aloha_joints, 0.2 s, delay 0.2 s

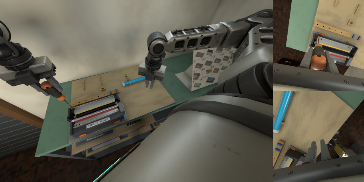R joints 104 79 -112 133 87 -82 113, 311 -293 149, 1 0 -100, -86 -50 -1, 13. L joints 104 23 -101 88 -77 85 -128, 474 74 225, 1 0 -100, -19 -98 0, 33. Torso joints 471. Base. Head -38 51. Camera 100 -46 498, 50 -38 -78, -61 -79 0
[1.820, 0.407, -1.755, 1.536, -1.351, 1.488, -2.233, 0.30, 1.823, 1.381, -1.954, 2.321, 1.511, -1.435, 1.977, 0.12, 0.471, 0.000, 0.000, 0.000, -0.656, 0.894]

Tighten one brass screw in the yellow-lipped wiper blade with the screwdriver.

[1.868, 0.388, -1.820, 1.530, -1.304, 1.457, -1.297, 0.00, 1.823, 1.381, -1.954, 2.321, 1.510, -1.435, 1.977, 0.12, 0.471, 0.000, 0.000, 0.000, -0.655, 0.894]
